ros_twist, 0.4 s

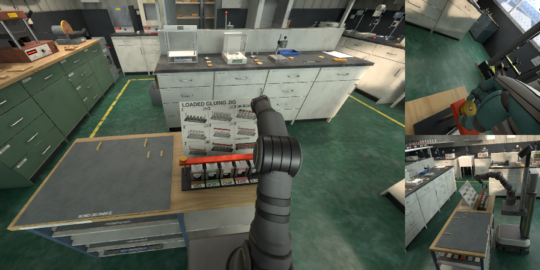R 430 -193 142, 0 0 -100, -89 -46 0, 25, tips 12 20 104, 18 59 105, 3 57 105. Base. Camera 24 150 633, 74 -8 -67, -10 -99 0

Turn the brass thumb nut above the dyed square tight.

twist: {linear: {x: 0.000, y: 0.001, z: 0.001}, angular: {x: -0.02, y: 0.01, z: 1.94}}
gripper: {position: 0.028}
thumb: {thumb_x: 0.002, thumb_y: 0.000, thumb_z: 0.000}
index: {index_x: 0.000, index_y: -0.002, index_z: 0.003}
middle: {middle_x: 0.000, middle_y: 0.003, middle_z: 0.000}
cmd_vel: {linear: {x: 0.000, y: 0.000}, angular: {z: 0.000}}
